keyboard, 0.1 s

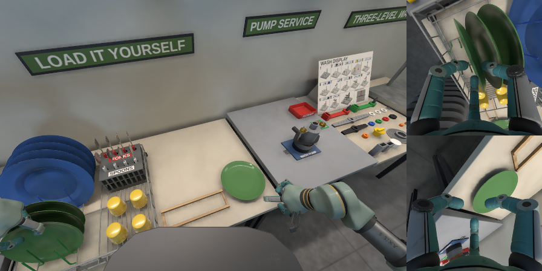R 267 629 283, -29 86 41, -50 -50 71, 43, tips 0 -29 132, 25 15 132, -25 15 133. L -495 538 144, -5 100 1, -52 -3 85, 29, tips 0 24 145, 19 -10 146, -19 -10 146. Base. Head 0 46. Camera 1475, 0 72 70, 100 0 0

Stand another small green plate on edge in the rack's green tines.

R> x1 L> r3 w1 z8 thumb 0 2 0
